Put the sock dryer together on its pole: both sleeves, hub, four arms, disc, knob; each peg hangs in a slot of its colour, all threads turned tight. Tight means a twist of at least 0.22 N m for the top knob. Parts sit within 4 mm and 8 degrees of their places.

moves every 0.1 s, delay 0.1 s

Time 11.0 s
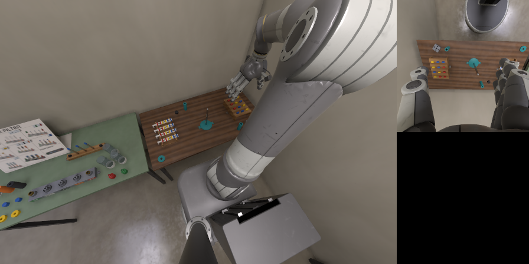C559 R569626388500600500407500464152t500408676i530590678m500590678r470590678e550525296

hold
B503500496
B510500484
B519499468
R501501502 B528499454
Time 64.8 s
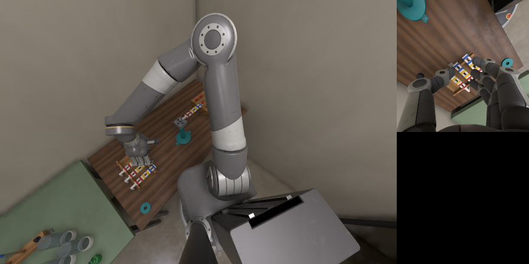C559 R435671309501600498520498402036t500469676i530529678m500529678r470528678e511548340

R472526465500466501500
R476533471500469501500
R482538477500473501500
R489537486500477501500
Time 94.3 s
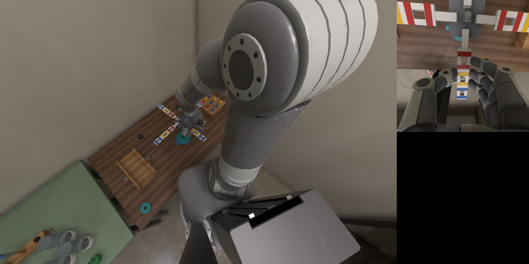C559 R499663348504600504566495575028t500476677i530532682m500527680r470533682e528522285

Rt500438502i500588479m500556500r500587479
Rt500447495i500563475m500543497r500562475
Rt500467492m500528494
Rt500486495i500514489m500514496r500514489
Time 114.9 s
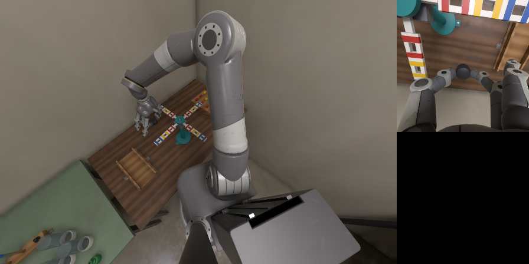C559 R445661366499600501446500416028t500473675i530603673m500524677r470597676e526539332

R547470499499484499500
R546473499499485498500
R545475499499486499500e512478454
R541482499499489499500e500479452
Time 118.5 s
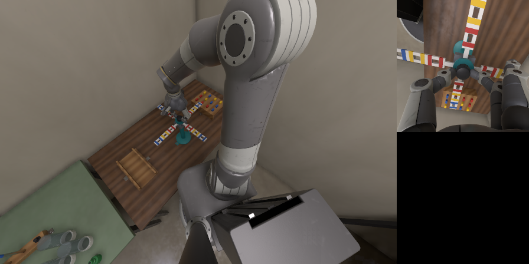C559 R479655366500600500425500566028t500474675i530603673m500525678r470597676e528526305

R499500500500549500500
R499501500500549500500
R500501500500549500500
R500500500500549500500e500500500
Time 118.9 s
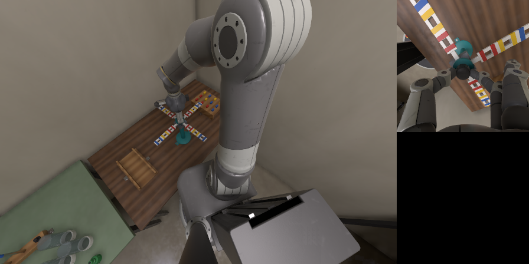C559 R479655366501600499491501600028t500474675i530603673m500525678r470597676e526525304

R500500500500549500500
R500501501500549500500
R500501501501549500500
R500500500501549500500
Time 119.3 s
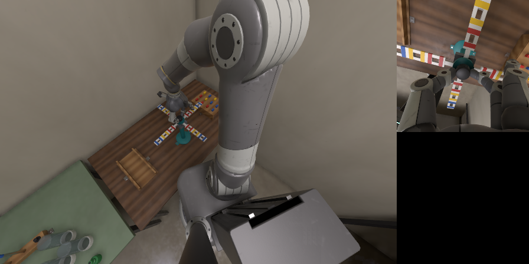C559 R479655366500600499562500578028t500473675i530603673m500525678r470597676e525525303

R500500500500549500500
R500501501500549500500
R500501501500549500500
R500500500500549500500
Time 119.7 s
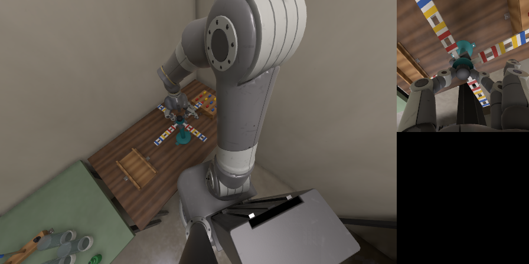C559 R479655366500600499599500514028t500474675i530603673m500525678r470597676e524525302

R501500501501549500500
R501501500501549500500
R500501500500547500500
R500500500500532500500
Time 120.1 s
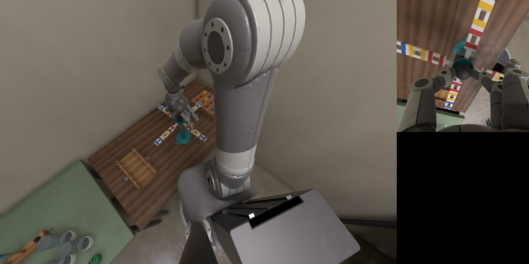C559 R479655366499600500582501443028t500474675i530603673m500525678r470597676e522525301

R501500500500512500500
R501501500500502500500
hold
hold
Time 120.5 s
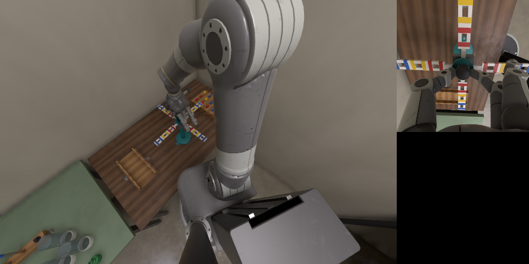C559 R479655366499600500575501434028t500473675i530603673m500525678r470597676e522525300

Rt500511497m500482494
Rt500505499i500502499m500492498
Rt500499500i500501500m500501500
Rt500498500m500502500
Rt500497500m500503500
Rt500496500i500499500m500504500
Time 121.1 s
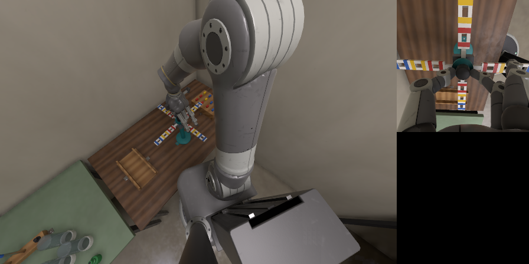C559 R479655366499600500575501434033t500471676i530603673m500527678r470597676e522525300

R500500500t500495500i500509494m500505500r500512494
Ri500514490r500517490
Ri500517488r500515490
Ri500512491r500508494
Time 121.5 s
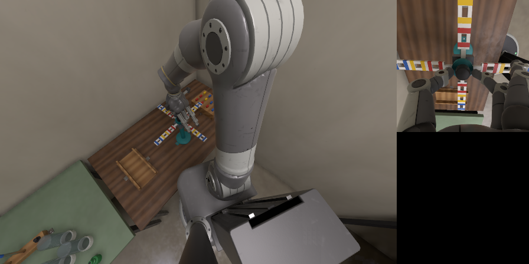C559 R479655366499600500575501434042t500466676i530615665m500531678r470610669e522525301

R500500500500498500500i500509493r500515488
R500500500500483500500
R500500500500464500500i500503497
R500499500500454500500i500503497r500505496
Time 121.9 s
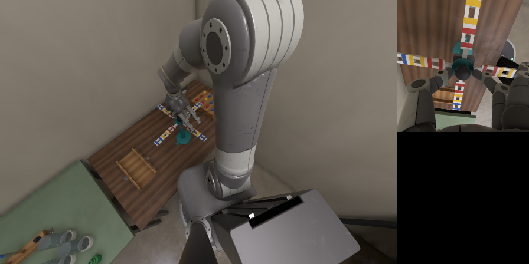C559 R479655366499600500591501458042t500466676i530622659m500532678r470622659e523525301

R500499500500451500500i500503497r500503497
R500500500500451500500i500504496e505501505
R500500500500452500500
R500500500500452500500
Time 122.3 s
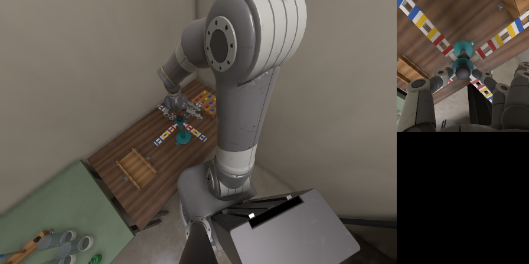C559 R479655366500600500595500531042t500466676i530622660m500532678r470625657e524525302

R500500499500451500500i500505496
R500499500500451500500
R501499501499452500500i500503497
R500500500499452500500
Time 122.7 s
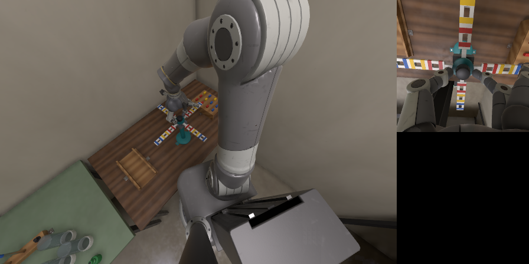C559 R479655366500600499548501588042t500466676i530625656m500532678r470625657e525525303

R500500500500452500500
R500500500500452500500
R500500500500451500500
R500500500500450500500
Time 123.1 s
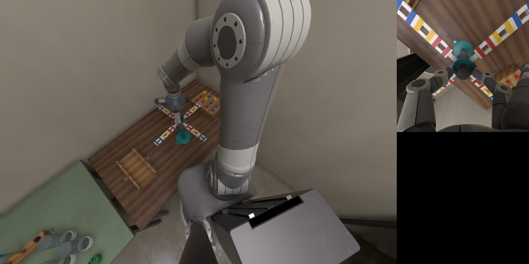C559 R479655366501600500475501597042t500466676i530625657m500532678r470625657e527525304

R500500500500449500500e507501504
R500500500500449500500
R501500500500450500500
R500499500500449500500
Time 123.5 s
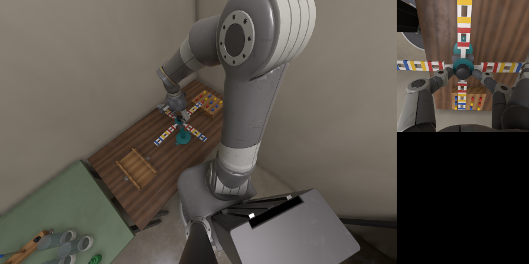C559 R479655365501600500414500551042t500466676i530625656m500532678r470625657e529526305

R500499500500449500500
R501500500500450500500
R501500500500449499500
R500500500500449499500e509502507
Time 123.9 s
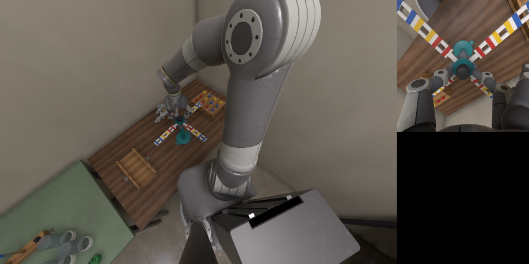C559 R479655366501600501403501474042t500466676i530625656m500532678r470625657e531526306

R499500500499450500500
R501500500499450500500
R500500500500449500500
R500500499500448500500
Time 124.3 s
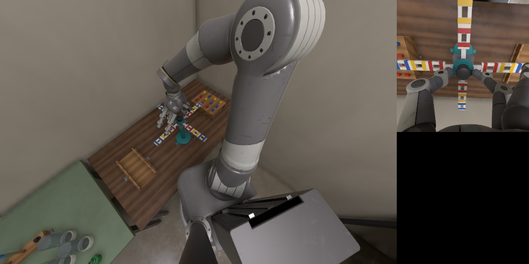C559 R479655365500600500450500413042t500466676i530625656m500532678r470625657e536527309

R500500500500448500500
R500500500500447500500
R500500500499451500500e517507513
R500500500499470500500
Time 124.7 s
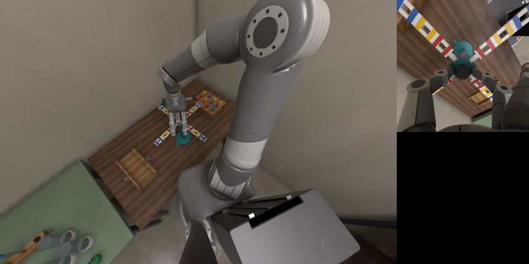C559 R479655365500600500527500404042t500466676i530625656m500532678r470625657e542529314

R500500501500490500500
hold
hold
R501500500t500504500m500496500
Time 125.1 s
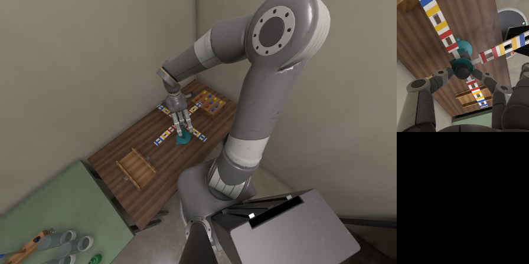C559 R479655366500600500536500407042t500466676i530625656m500532678r470625657e543530314

Rt500505500
Rt500505500m500496500
Rt500505500m500496500
Rt500501500m500496500
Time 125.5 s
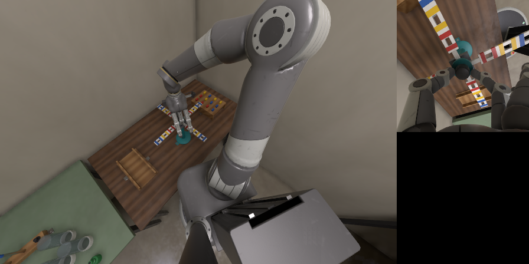C559 R479655365500600500536500407033t500471676i530625656m500527678r470625657e543530314

Rm500496500
Rt500503499i500499501m500496499r500499501
Rt500509497i500494505m500489496r500494505
Rt500514496i500493506m500482494r500493506
Rt500515495i500493506m500481493r500493506
R500500500500504500500i500492506r500492506
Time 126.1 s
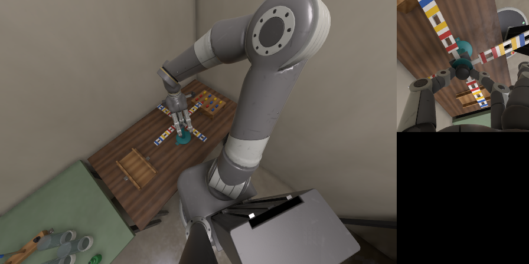C559 R479655365500600500535500406029t500472676i530619662m500525677r470619662e543530314

R500500500500523500500i500492506r500492506
R500499500500543500500i500492506m500481494r500492506
R500499499500552500500i500492505r500492505
R499500500500553500500i500492505r500492505
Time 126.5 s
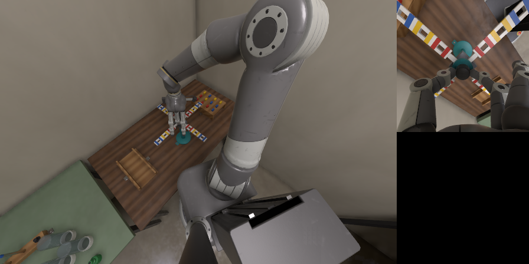C559 R479655365500600500481500402029t500472675i530610669m500525677r470610669e538528311

R499500500500552500500i500492505r500492505
R500499500500551500500i500492505r500492505
R500499500500551500500
R500500500500551500500
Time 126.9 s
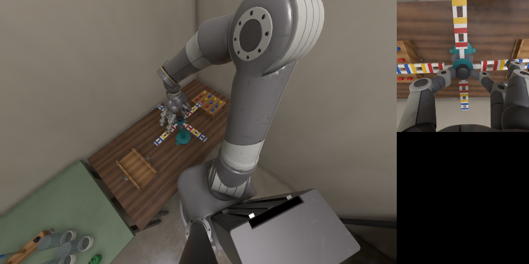C559 R479655365500600500416500445029t500472675i530601674m500525678r470601674e533526308

R500500500500551500500
R500499500500550500500
R500500500500550500500
R500500501500551500500
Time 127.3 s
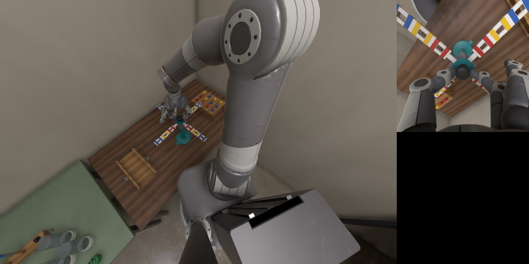C559 R479655366500600500402500520029t500473675i530599675m500525678r470599675e530526305

R500499501500551499500
R500499501500550500500
R500500501500549500500
R500500500500548500500
